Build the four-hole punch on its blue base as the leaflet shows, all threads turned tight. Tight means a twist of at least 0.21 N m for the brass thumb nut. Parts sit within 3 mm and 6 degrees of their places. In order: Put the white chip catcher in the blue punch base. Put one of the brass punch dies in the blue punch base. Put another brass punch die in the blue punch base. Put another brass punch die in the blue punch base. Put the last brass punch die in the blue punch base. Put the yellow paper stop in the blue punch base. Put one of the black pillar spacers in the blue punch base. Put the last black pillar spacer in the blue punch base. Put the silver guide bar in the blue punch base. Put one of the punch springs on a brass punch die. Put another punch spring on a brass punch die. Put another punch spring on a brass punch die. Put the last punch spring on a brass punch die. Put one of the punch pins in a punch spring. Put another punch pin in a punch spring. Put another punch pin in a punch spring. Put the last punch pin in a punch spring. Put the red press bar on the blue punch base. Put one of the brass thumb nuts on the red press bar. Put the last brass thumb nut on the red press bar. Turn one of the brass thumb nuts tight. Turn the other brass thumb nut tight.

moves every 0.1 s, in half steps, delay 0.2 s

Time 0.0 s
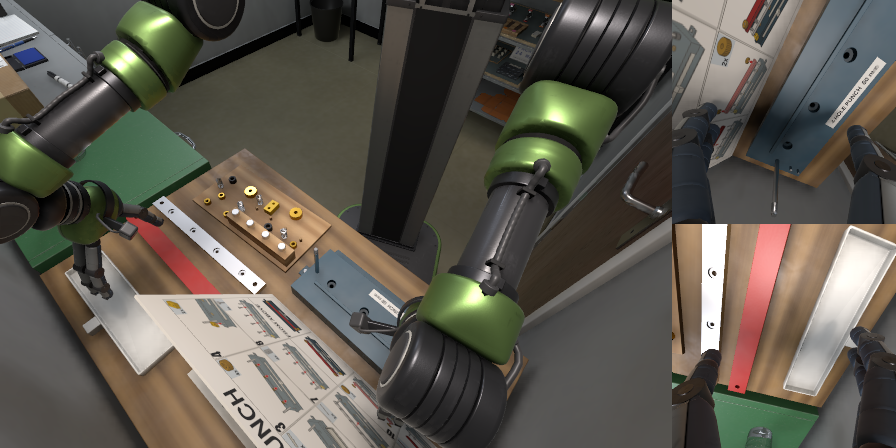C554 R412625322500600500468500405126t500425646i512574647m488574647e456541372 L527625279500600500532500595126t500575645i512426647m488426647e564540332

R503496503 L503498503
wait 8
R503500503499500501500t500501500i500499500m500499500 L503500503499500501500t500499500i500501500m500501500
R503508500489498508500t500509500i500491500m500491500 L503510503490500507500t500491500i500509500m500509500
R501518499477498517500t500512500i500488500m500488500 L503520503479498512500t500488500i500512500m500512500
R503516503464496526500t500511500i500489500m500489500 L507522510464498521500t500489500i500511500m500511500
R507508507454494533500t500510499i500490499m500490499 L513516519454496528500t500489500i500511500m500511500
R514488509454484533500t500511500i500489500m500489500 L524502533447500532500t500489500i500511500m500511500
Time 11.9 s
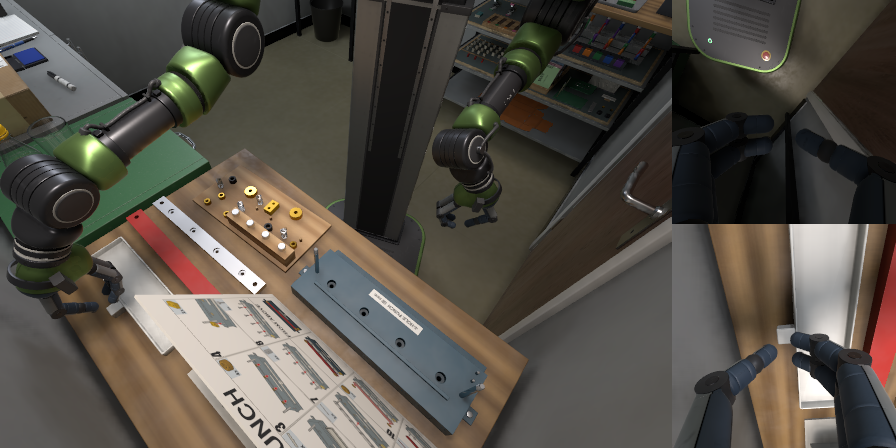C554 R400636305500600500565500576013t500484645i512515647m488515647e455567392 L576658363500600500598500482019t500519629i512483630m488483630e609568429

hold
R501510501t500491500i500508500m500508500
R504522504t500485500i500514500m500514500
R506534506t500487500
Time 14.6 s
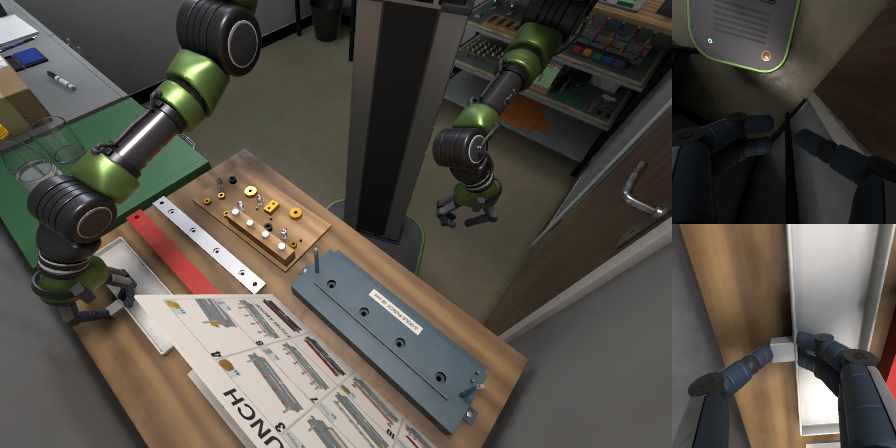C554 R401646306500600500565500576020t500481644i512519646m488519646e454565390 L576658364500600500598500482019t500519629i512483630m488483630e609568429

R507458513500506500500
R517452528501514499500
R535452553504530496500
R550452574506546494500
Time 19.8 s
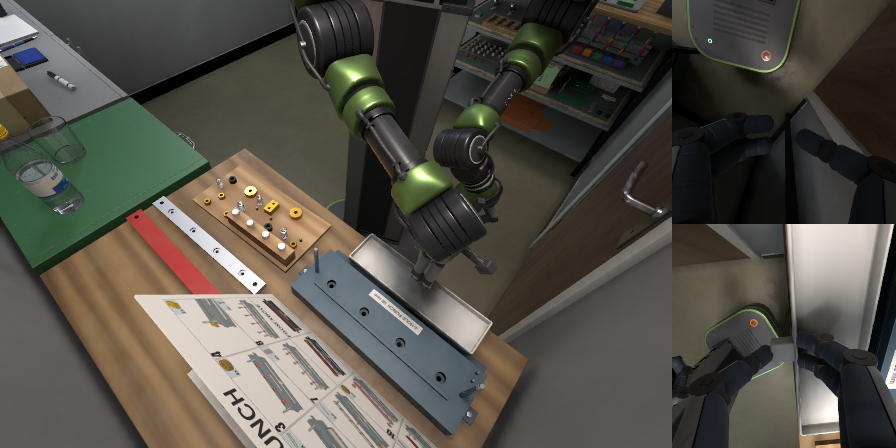C554 R549642325500600500433500426020t500481644i512519646m488519646e500564386 L577658364500600500598500482019t500519629i512483630m488483630e609568429

R487520496
R487516493
R486508489497498500500
R485504484
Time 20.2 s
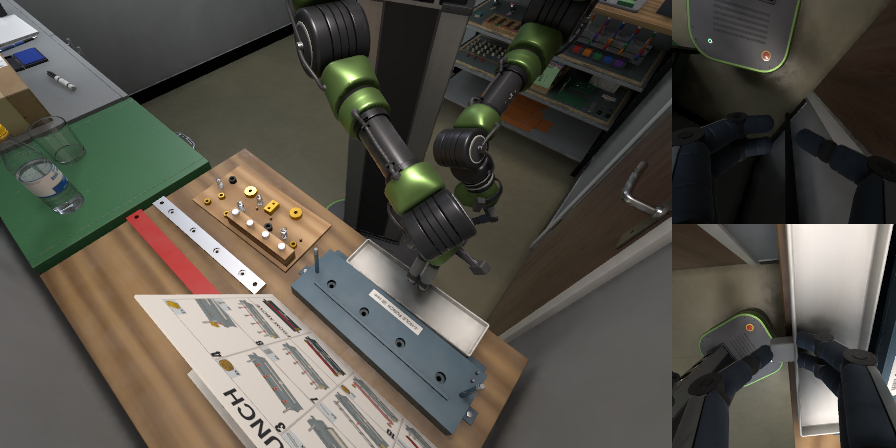C554 R548645324501600495434497425020t500481644i512519646m488519646e499565388 L577658364500600500598500482019t500519629i512483630m488483630e609568429

R480500480
R478500480
R478498480
R485498487
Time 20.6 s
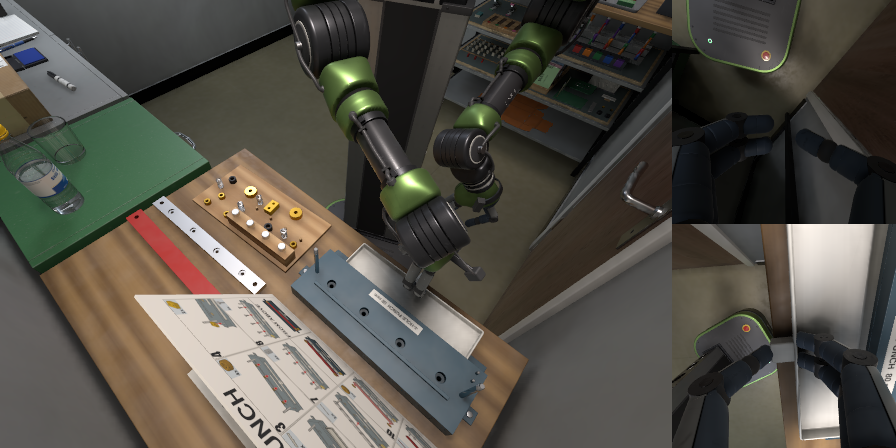C554 R545646321501600495434496425020t500481644i512519646m488519646e499564386 L577658364500600500598500482019t500519629i512483630m488483630e609568429

hold
hold
hold
hold
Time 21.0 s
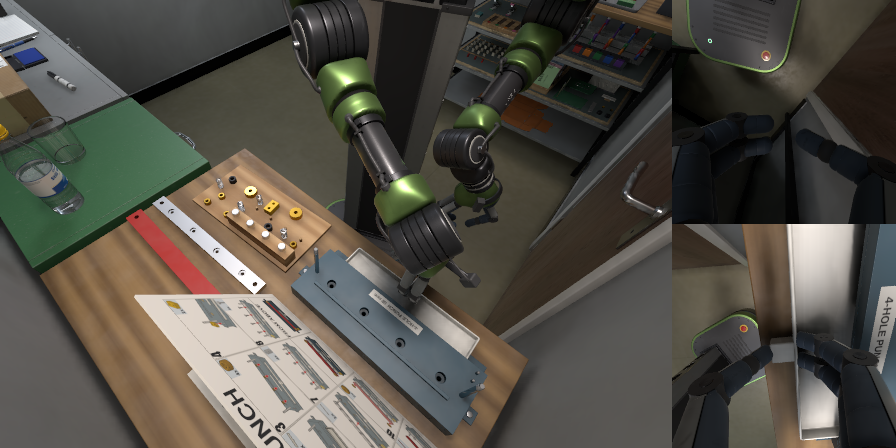C554 R543646319501600495434496425020t500481644i512519646m488519646e498563384 L576658364500600500598500482019t500519629i512483630m488483630e609568429

Rt500514495i500487495m500487496
Rt500499500i500499500m500499500
Rt500498500i500501500m500501500
Rt500498500i500503500m500503500
Rt500498500i500504500m500504500
Rt500493500i500508500m500508500
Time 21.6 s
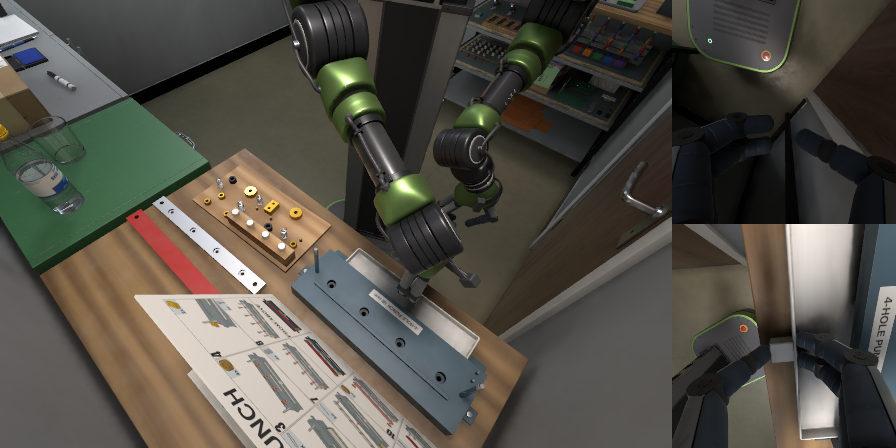C554 R543645318501600495434496425023t500479645i512519647m488519646e498563384 L577658364500600500598500482019t500519629i512483630m488483630e609568429

Rt500492500m500508500
Rt500494500
hold
Rt500499501
